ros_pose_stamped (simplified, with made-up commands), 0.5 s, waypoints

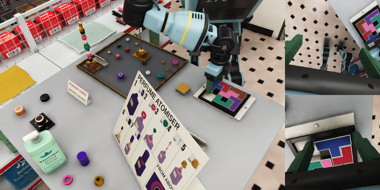R 454 -87 21, -1 0 -100, -79 62 1, 76. L 501 143 282, 1 0 -100, 1 -100 0, 110. Base. Camera 1149 -288 710, -68 -9 -73, -5 100 -7
right_pose: {position: {x: 0.4544, y: -0.0867, z: 0.0210}, orientation: {x: 0.437, y: -0.900, z: -0.003, w: 0.002}}
right_gripper: {position: 0.0762}
left_pose: {position: {x: 0.5009, y: 0.1431, z: 0.2822}, orientation: {x: 1.000, y: 0.004, z: 0.004, w: 0.001}}
left_gripper: {position: 0.1100}
base: {forward: 0.0000, left: 0.0000, turn_left: 0.000}

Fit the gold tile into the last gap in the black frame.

right_pose: {position: {x: 0.4558, y: -0.0926, z: 0.0404}, orientation: {x: 0.432, y: -0.902, z: 0.001, w: 0.004}}
right_gripper: {position: 0.0562}
left_pose: {position: {x: 0.5008, y: 0.1431, z: 0.2822}, orientation: {x: 1.000, y: 0.004, z: 0.004, w: 0.001}}
base: {forward: 0.0001, left: 0.0002, turn_left: 0.000}
